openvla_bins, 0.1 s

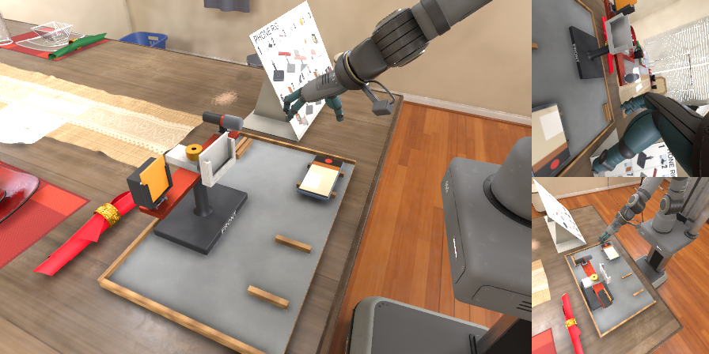R 95 -120 652, 5 40 92, -99 -7 8, 81, tips 13 -11 103, 18 89 104, 3 90 105. Base. Camera 515, 2 -77 -64

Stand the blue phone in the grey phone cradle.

133 142 140 130 137 136 255 128 128 128 128 128 128 128 128 128 128 128 128
